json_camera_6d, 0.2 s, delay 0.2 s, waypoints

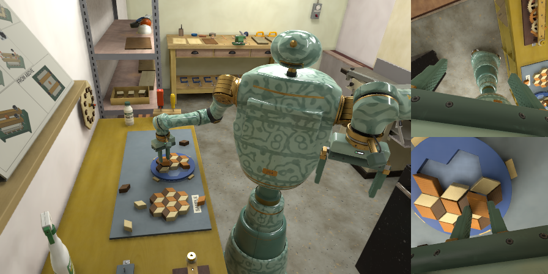R -210 109 1433, -3 85 53, -78 30 -54, 29. L 332 113 670, -3 85 52, -93 -22 30, 110. Base. Camera 935, 4 -85 -52
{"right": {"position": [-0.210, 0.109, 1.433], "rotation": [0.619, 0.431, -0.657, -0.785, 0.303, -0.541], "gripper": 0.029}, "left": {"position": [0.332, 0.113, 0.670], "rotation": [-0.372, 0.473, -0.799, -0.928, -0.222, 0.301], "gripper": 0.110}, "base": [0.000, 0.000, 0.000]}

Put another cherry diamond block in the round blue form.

{"right": {"position": [-0.211, 0.112, 1.435], "rotation": [0.619, 0.431, -0.657, -0.785, 0.303, -0.540], "gripper": 0.021}, "left": {"position": [0.331, 0.113, 0.670], "rotation": [-0.371, 0.472, -0.800, -0.928, -0.221, 0.300], "gripper": 0.110}, "base": [0.000, 0.000, 0.000]}
